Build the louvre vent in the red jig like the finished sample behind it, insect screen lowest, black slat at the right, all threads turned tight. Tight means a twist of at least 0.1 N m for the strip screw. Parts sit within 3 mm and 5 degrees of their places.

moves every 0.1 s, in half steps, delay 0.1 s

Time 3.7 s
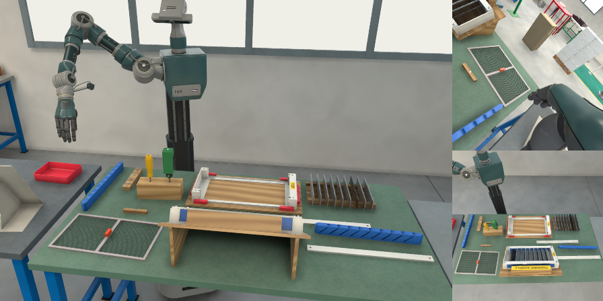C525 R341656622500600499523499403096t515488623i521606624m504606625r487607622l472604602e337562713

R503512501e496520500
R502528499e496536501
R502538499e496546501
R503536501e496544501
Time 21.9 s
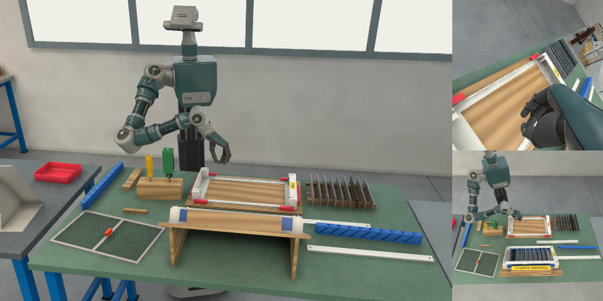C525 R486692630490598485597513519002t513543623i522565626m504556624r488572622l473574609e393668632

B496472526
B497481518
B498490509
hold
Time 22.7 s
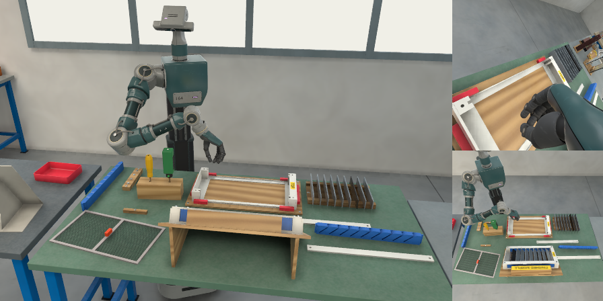C525 R480691627491598485597513522008t514538624i521562625m504560625r488568622l472569609e385667629

R431496419503512497500t501484501i500510500m500512500l500505500
R429496413503514497500
R427498414503514497500i500502500r500502500
R422500418502514499500t500499500
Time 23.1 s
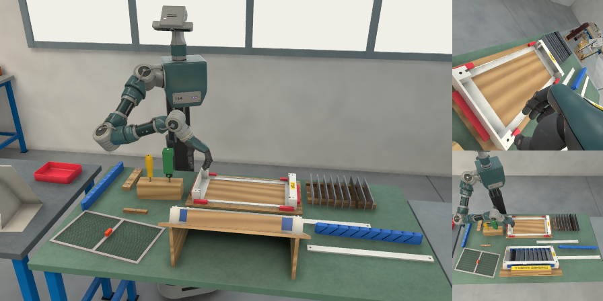C525 R464690609492599488599509513034t515522625i521572625m504572625r488572622l472574610e370663632

R416504423504516499500
R411510429503518497500
R409514434502518495500
R407518439503518497500
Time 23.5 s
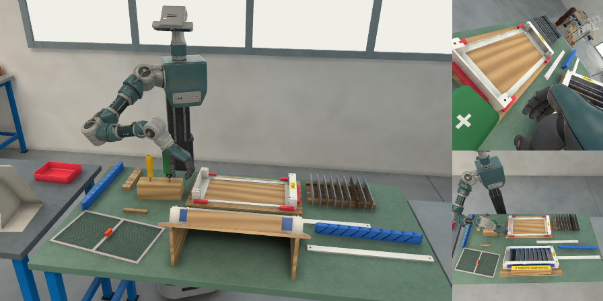C525 R446692594493599491600507502034t515522625i521571625m504572625r488572622l472574609e358658637

R405518440503518497500
R405518440503518497500
R405518440503518497500
R405518440503518497500
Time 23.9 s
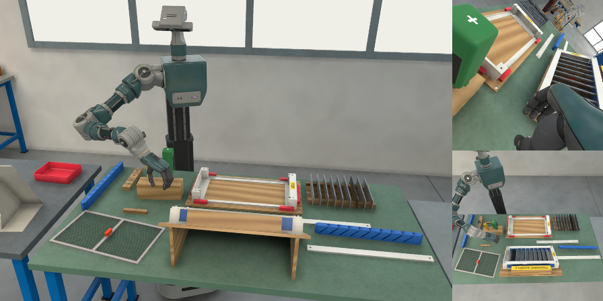C525 R426696581495600495599504489034t515522625i521571625m504572625r488572622l472574609e350655643

R405518440503518497500
R405518440503518497500
R405518440503518497500
R405516441503518497500
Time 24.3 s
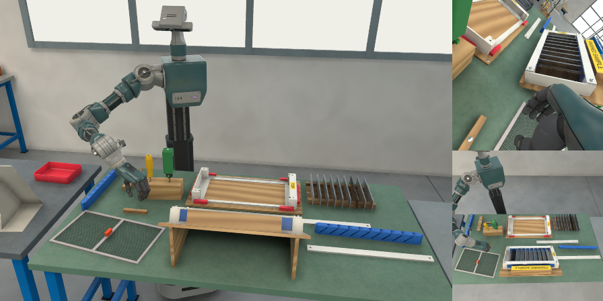C525 R406700568498600498597501476034t515522625i521571625m504572625r488572622l472574609e347653645

R409514444503516497500
R428512456502514499500
R450508470502510499500
R475502486
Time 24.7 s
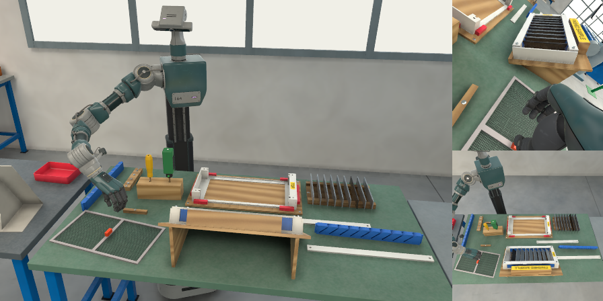C525 R391703559500600500594500467034t515522625i521571625m504572625r488572622l472574609e348653643

hold
hold
hold
R497518493
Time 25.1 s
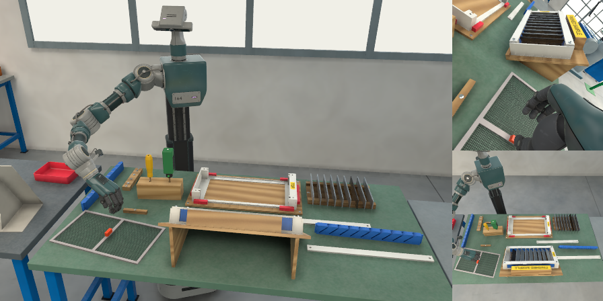C525 R390703558500600500594500467034t515522625i521571625m504572625r488572622l472574609e348653642

R492538479
R491558469498502501500
R489566466498502501500
R491566476
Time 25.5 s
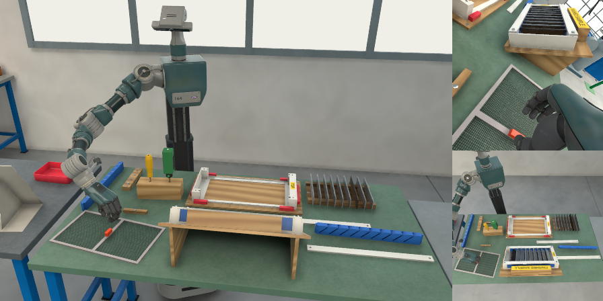C525 R387714552500600500594500466034t515522625i521571625m504572625r488572622l472574609e356656638

R496556489
R499544498
R501534502
R501518502
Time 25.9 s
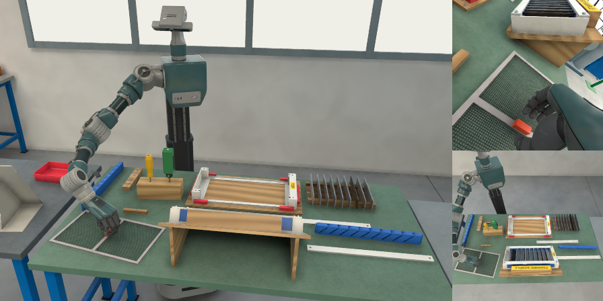C525 R387724550500600500594500466034t515522625i521571625m504572625r488572622l472574609e362659635

hold
hold
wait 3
R504496505
hold
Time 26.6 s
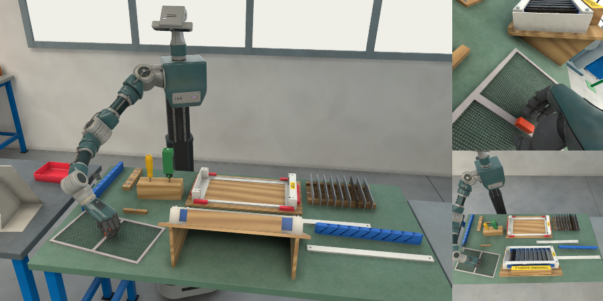C525 R387725550500600500594500466034t515522625i521571625m504572625r488572622l472574609e362660635

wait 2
Rt500508501i501496501m499496501
Rt500509500
Rt501510500m499495501
Rt502512498i500496500m500494499
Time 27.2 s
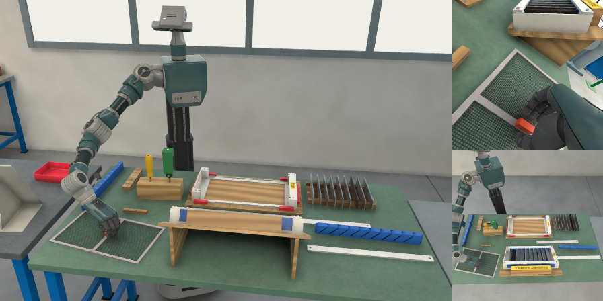C525 R387725550500600500594500466024t515529625i522568626m503568626r488572622l472574609e362660635

Rt502512499i500495500m500494499
Rt502512498i500495500m501494499
Rt501513497i500494499m501494499
Rt501516494i500493498m501493498
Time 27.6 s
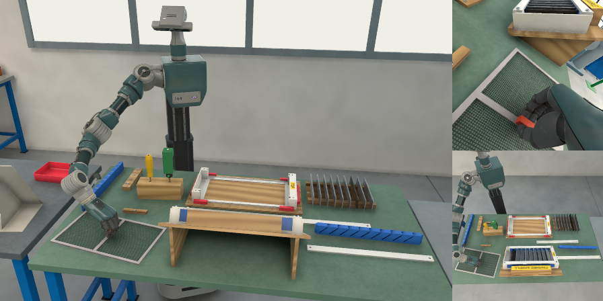C525 R387725550500600500594500466009t517540624i522564626m504563626r488572622l472574609e362660635

Rt500516495i499492498m500492497
Rt499515495
hold
Rt498512496i500493498
Rt500516494
Rt500519492
hold
hold
Rt500518493i499492498m501492497
hold
Rt500517493
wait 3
R501480502
R501460497
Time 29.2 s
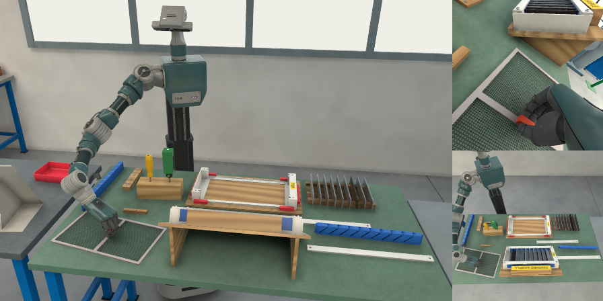C525 R387725550500600500594500466007t516541624i522563627m504563626r488572622l472574609e361659635

R501440497e483474496
R500432500
R501438502
R501454502
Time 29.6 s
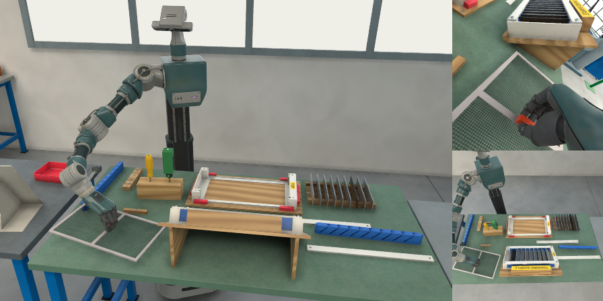C525 R387713549500600500594500466007t516542624i522564627m504563626r488572622l472574609e357655635

R501476504
hold
hold
hold
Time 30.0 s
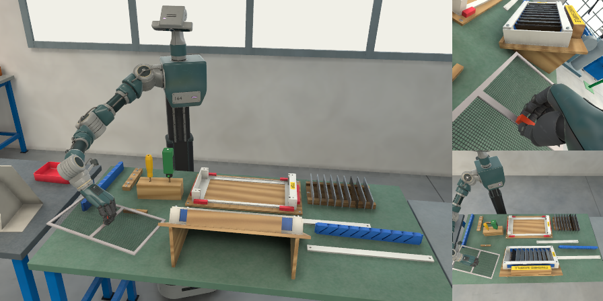C525 R386709549500600500594500466007t516542624i522564627m504563626r488572622l472574609e356654635

R503498503 B499502497
B498511485
B495525467
B494540450
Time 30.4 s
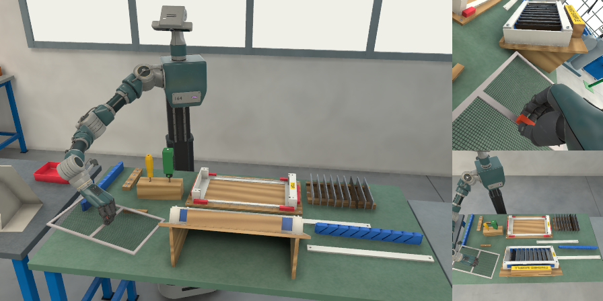C525 R384710551500600500593500463007t516542624i522564627m504563626r488572622l472574609e357654641

B492550438
B492556430
B492557427
B493555430
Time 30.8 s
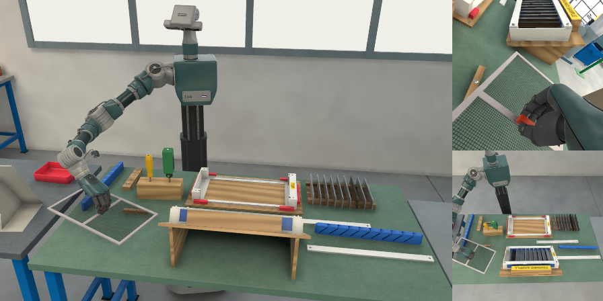C525 R375709572500600500585500447007t516542624i522564627m504563626r488572622l472574609e364654666

B493549439
B494539451
B496526466
B498512483
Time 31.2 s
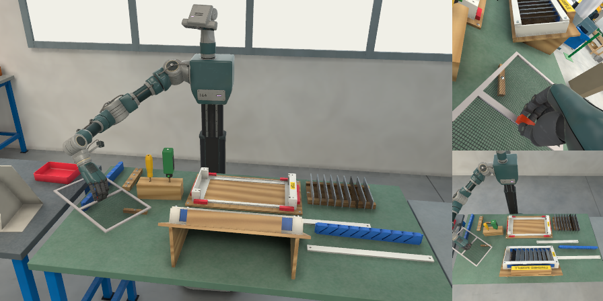C525 R370709592500600500575500434007t516542624i522564627m504563626r488572622l472574609e374654683

hold
hold
hold
hold
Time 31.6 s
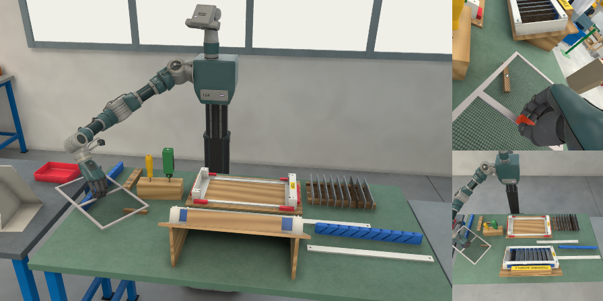C525 R368710593500600500574500433007t516542624i522564627m504563626r488572622l472574609e374654684

hold
hold
hold
hold
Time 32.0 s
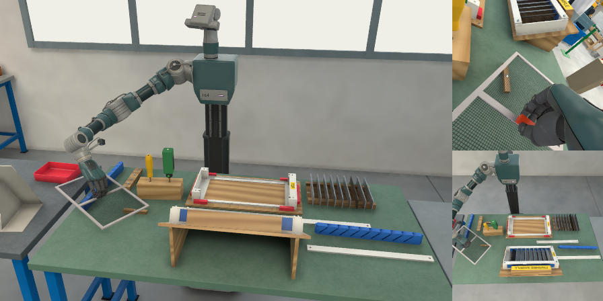C525 R369709593500600500574500433007t516542624i522564627m504563626r488572622l472574609e373654685

hold
R523480498500496500500
R546460491501490502500
R568440483501486502500
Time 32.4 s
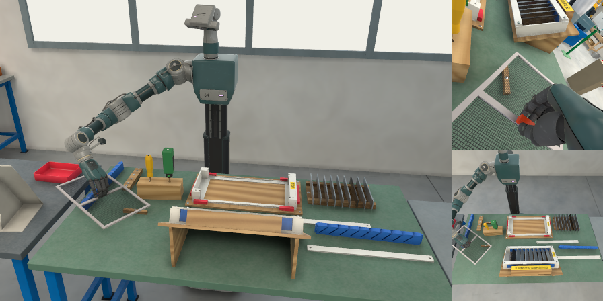C525 R373706592500600500576500435007t516542624i522564627m504563626r488572622l472574609e373653684

R580430479501484502500
R585426477501482502500
R586424478501480502500
R586424478501480502500
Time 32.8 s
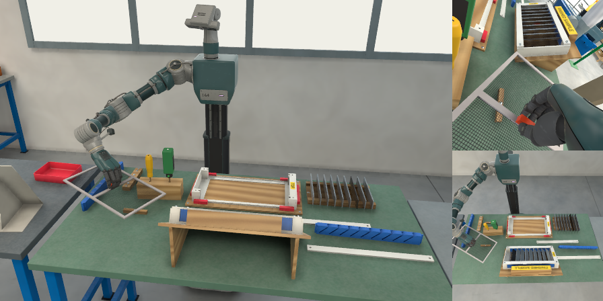C525 R389692588498600501584502445007t516542624i522564627m504563626r488572622l472574609e376650678

R586424478501482502500
R586424478501482502500
R586424478501482502500
R586426478501482502500e533466445
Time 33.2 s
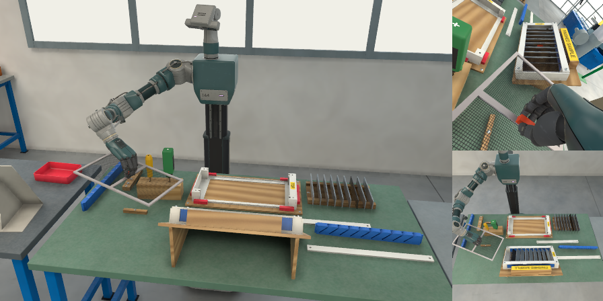C525 R406677583497600501590503457007t516542624i522564627m504563626r488572622l472574609e381646669

R588428480501482502500e537464444
R594434488501482502500e539470449
R600446499501484502500e539480456
R605466512501486502500e532494471
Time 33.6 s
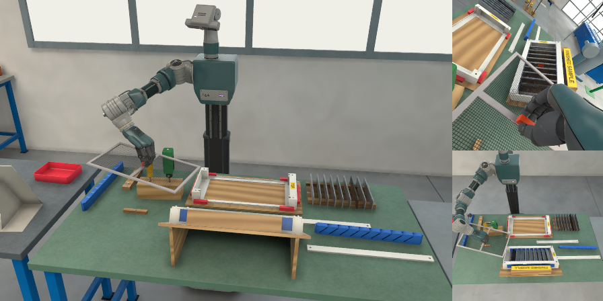C525 R425664580495600501595505468007t516542624i522564627m504563626r488572622l472574609e388640659

R610482525500488500500
R611496535500492500500
R609504540500494500500
R607508541500494500500
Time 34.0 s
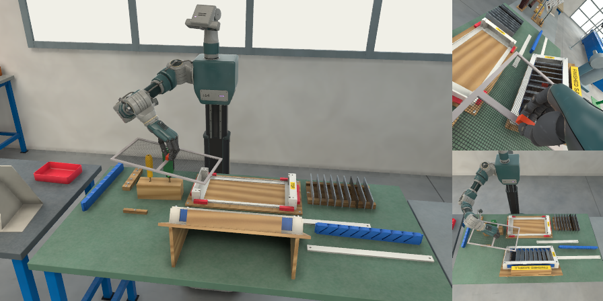C525 R447662585494600501597506475007t516542624i522564627m504563626r488572622l472574609e393643656

R607508541500494500500
R608508543500494500500
R610510542502492499500
R607512541500492500500
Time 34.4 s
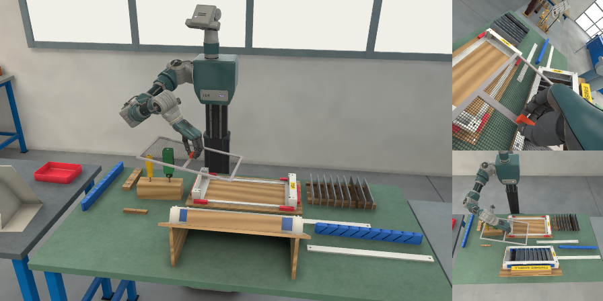C525 R468664594494600501598506479007t516542624i522564627m504563626r488572622l472574609e400647653

R604518544500494500500
R599530546500494500500
R593544548500494500500e538524494
R583558550500492500500
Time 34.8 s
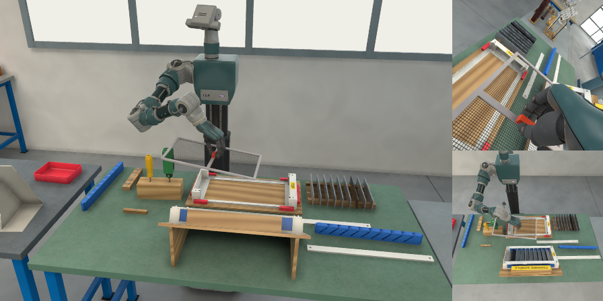C525 R489671603493600501598507484007t516542624i522564627m504563626r488572622l472574609e409651650

R574568549500494500500
R566576550500494500500
R561574548500494500500
R549558539
